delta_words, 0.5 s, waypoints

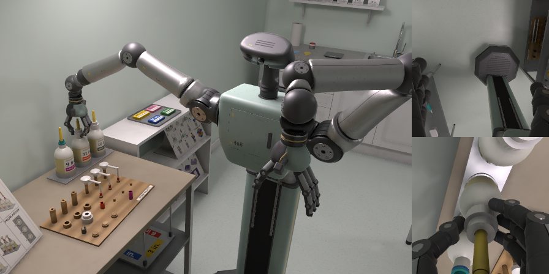R -556 765 1558, -1 100 -1, 100 1 -1, 38, tips 0 -28 146, 23 19 147, 0 28 148, -23 19 147. L 218 520 758, 0 100 0, -83 0 56, 126, tips 0 76 145, 23 -74 147, 0 -74 147, -23 -74 147. Base. Camera 940, 2 44 90, 100 -5 0

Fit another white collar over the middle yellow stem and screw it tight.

R down 1 away 1 cw 25 close 18t500525491i500493497m500482495r500494497 L right 0 tipaway 0 B500500500
